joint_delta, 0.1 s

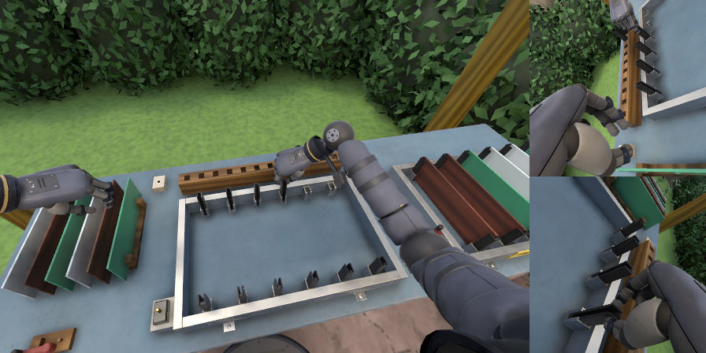R joints 35 24 -25 86 69 -82 -72, 566 -131 108, 23 7 -97, -6 100 5, 2, tips 16 36 124, 17 60 125, 7 45 62, -10 43 56, -22 42 51. L joints 67 91 -74 123 104 -39 -44, 447 307 243, 29 0 -96, -44 89 -14, 18, tips 15 -31 124, 24 -63 125, 6 -63 126, -10 -40 66, -21 -39 60. Torso joints 752. Base. Camera 128 -11 660, 64 -9 -76, -13 -99 0

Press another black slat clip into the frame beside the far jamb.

R500500499499499501499502t500498500i500502500m500500500r499500500l500499500 L499499499499499501500501t500500500i500500500m500500500r500500500l500500500
